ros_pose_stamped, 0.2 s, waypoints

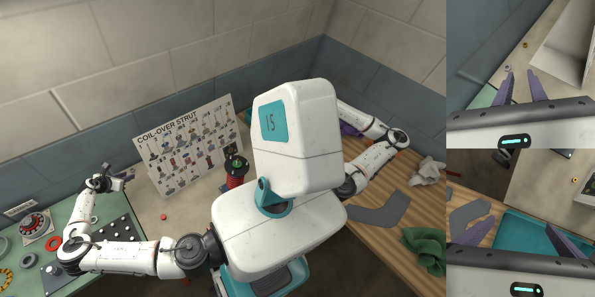R 361 -394 1028, 0 0 -100, 91 42 0, 128. L 599 402 881, 52 -44 -73, -64 -77 1, 34. Base. Camera -102 238 1856, 54 -27 -80, -42 -91 2
right_pose: {position: {x: 0.3609, y: -0.3939, z: 1.0276}, orientation: {x: 0.539, y: 0.842, z: -0.001, w: 0.002}}
right_gripper: {position: 0.1278}
left_pose: {position: {x: 0.5995, y: 0.4019, z: 0.8810}, orientation: {x: 0.876, y: -0.315, z: 0.343, w: 0.128}}
left_gripper: {position: 0.0336}
base: {forward: 0.0000, left: 0.0000, turn_left: 0.000}

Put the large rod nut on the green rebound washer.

right_pose: {position: {x: 0.3608, y: -0.3941, z: 1.0275}, orientation: {x: 0.539, y: 0.842, z: -0.001, w: 0.002}}
left_pose: {position: {x: 0.6421, y: 0.4082, z: 0.8501}, orientation: {x: 0.876, y: -0.250, z: 0.397, w: 0.112}}
base: {forward: -0.0001, left: 0.0000, turn_left: 0.000}
